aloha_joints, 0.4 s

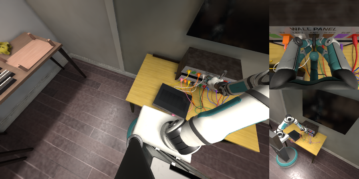R joints 34 31 119 115 26 2, 615 -248 952, 72 0 -69, -56 -59 -58, 24, tips 0 -22 147, 21 -7 147, 10 14 147, 12 -17 93, -16 -5 147. Torso joints 714. Base. Camera -2 208 1637, 39 16 -91, 37 -93 0
[0.586, 0.547, 2.085, 2.006, 0.455, 0.031, 0.15, 0.000, -0.022, 0.147, 0.021, -0.007, 0.147, 0.010, 0.014, 0.147, 0.012, -0.017, 0.093, -0.016, -0.005, 0.147, 0.714, 0.000, 0.000, 0.000]

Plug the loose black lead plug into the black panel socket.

[0.585, 0.547, 2.086, 2.011, 0.453, 0.030, 0.09, 0.000, -0.022, 0.147, 0.021, -0.007, 0.146, 0.000, 0.000, 0.138, 0.012, -0.017, 0.094, 0.000, 0.000, 0.138, 0.714, 0.000, 0.000, 0.000]
